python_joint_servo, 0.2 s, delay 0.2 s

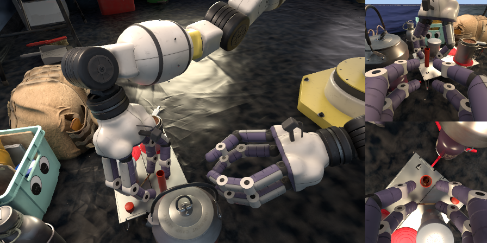R joints 82 0 -20 46 31 -103 -10, 989 -157 125, -11 22 -97, 88 47 0, 46, tips 29 -36 235, 29 36 235, -29 37 235, -29 -37 235. L joints 25 -9 -18 111 17 -48 65, 849 -30 185, 77 -54 -34, -57 -82 0, 30, tips 29 28 235, 29 -28 234, -29 -28 234, -29 28 234. Torso joints 38. Camera 1086 210 652, -38 -64 -66, -83 55 -6
right.servo_j([1.427, -0.006, -0.352, 0.795, 0.544, -1.803, -0.178])
right.gripper.move(0.046)
right.move_thumb(0.029, -0.036, 0.235)
right.move_index(0.029, 0.036, 0.235)
right.move_middle(-0.029, 0.037, 0.235)
right.move_ring(-0.029, -0.037, 0.235)
left.servo_j([0.432, -0.149, -0.313, 1.942, 0.300, -0.841, 1.126])
left.gripper.move(0.030)
left.move_thumb(0.029, 0.028, 0.235)
left.move_index(0.029, -0.028, 0.234)
left.move_middle(-0.029, -0.028, 0.234)
left.move_ring(-0.029, 0.028, 0.234)
torso.move(0.038)

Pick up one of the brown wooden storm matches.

right.servo_j([1.437, -0.010, -0.350, 0.797, 0.545, -1.817, -0.172])
right.gripper.move(0.047)
right.move_index(0.029, 0.037, 0.235)
right.move_ring(-0.029, -0.036, 0.235)
